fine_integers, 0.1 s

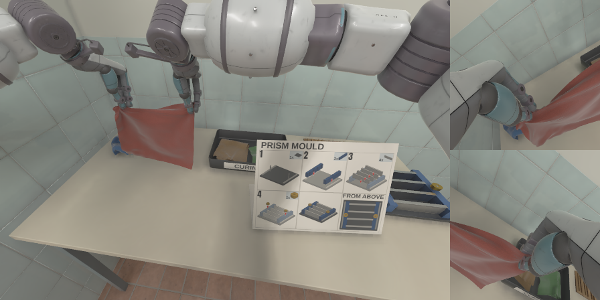R 735 174 322, 0 0 -100, 100 -2 0, 0, tips 21 52 154, 30 67 156, 6 62 154. L 738 407 327, 0 0 -100, -100 1 0, 0, tips 22 -51 154, 38 -61 155, 6 -62 155. Base. Head 6 40. Camera 211 8 589, 76 7 -64, 10 -100 0
73526,17385,32170,-22395,-21979,7,0,2135,5247,15350,3038,6654,15592,555,6188,15383,73794,40690,32693,22118,-22283,20,0,2174,-5102,15412,3769,-6149,15474,595,-6224,15510,0,0,0,978,6994

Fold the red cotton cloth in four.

73522,17372,32171,-22398,-21981,18,0,2457,8053,14146,2869,4513,14686,684,5497,15021,73792,40705,32698,22116,-22291,16,18,2450,-8099,14186,2912,-4544,14768,669,-5215,14985,10,-2,0,975,6995
